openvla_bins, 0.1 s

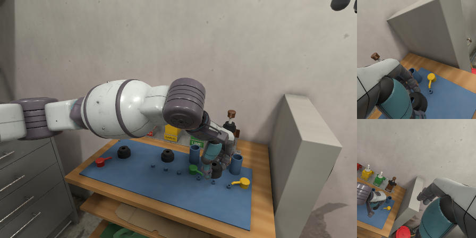R 175 -122 172, -3 90 44, 46 -38 80, 119, tips 21 -14 152, 30 130 154, 6 130 155. L 106 142 557, -2 90 44, -71 29 -64, 41, tips 21 -26 153, 30 -86 155, 6 -87 154. Camera 472, 2 -90 -44

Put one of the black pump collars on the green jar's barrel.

128 128 128 128 128 128 255 128 128 128 128 128 128 128 128 128 127 113 138 128 106 117 56 128 128 128 128 128 128 128 128 128
